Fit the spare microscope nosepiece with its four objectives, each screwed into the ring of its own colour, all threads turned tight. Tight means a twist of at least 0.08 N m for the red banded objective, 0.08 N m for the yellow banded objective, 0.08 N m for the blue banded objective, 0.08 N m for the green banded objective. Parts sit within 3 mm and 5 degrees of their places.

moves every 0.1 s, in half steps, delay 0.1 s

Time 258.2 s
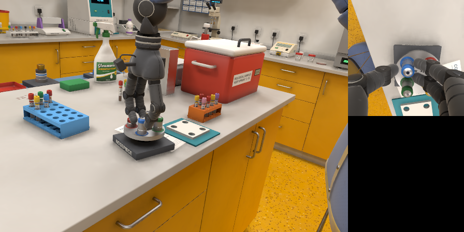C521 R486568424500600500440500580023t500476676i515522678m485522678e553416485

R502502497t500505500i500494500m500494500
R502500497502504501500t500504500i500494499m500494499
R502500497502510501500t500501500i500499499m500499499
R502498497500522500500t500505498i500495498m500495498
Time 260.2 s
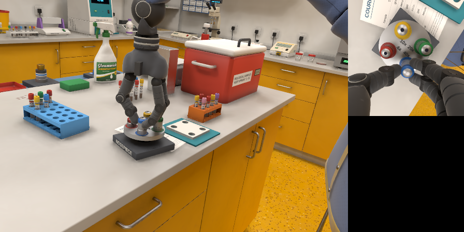C521 R485569425500600500593500464012t500481676i515516678m485516678e547436502

R503496499502598501500e493526517
R503498499501598498500
R504498497501596498500e493526517
R504496497502598501500
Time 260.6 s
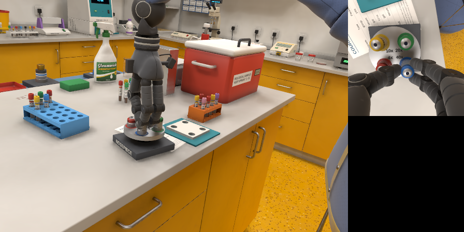C521 R485569426500600500546500411012t500481676i515516678m485516678e546441506

R505496496502598501500e494524515
R504496497500596500500
R505498496501596498500e493524512
R505496496501598498500
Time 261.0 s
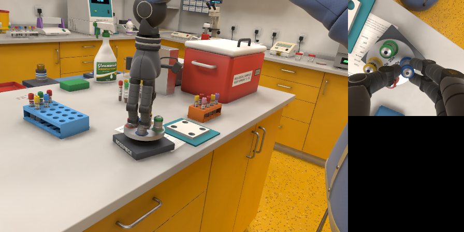C521 R486569426500600500475500403012t500481676i515516678m485516678e544446510

R505496496502598501500e494522510
R505496496502596501500
R503496495501578498500e497506501
R503496495501556498500e504480489
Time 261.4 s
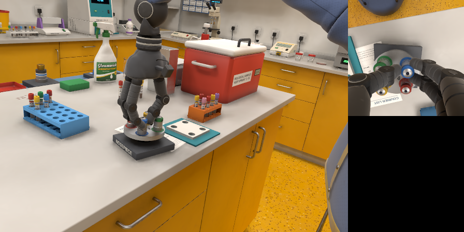C521 R486569425500600500418500443012t500481676i515516678m485516678e543451512

R503496495500530500500e507476488
R502496497500510500500
R502496497500502500500
hold
